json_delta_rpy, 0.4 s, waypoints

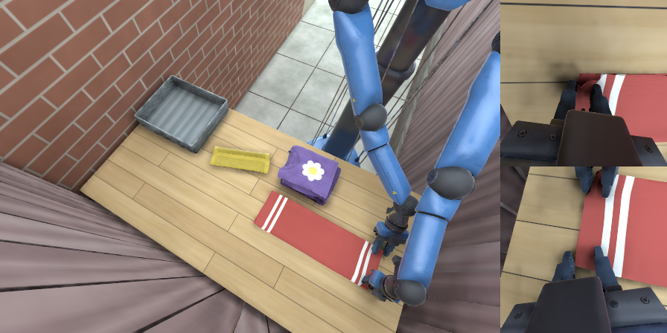R 530 275 19, 57 17 -80, 33 -94 4, 32. L 656 277 14, -1 -6 -100, -17 -98 6, 24. Base. Camera 827 -95 977, -35 -23 -91, -50 87 -3

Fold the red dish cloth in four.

{"right": {"position": {"x": 0.3, "y": -0.7, "z": -5.3}, "rotation": {"roll": -0.1, "pitch": 0.7, "yaw": 0.0}, "grip": 0.25}, "left": {"position": {"x": -0.4, "y": -1.4, "z": -4.4}, "rotation": {"roll": 0.0, "pitch": 0.1, "yaw": 0.0}, "grip": 0.23}, "base": {"forward": -0.2, "left": 0.0, "turn_left": 0.0}}
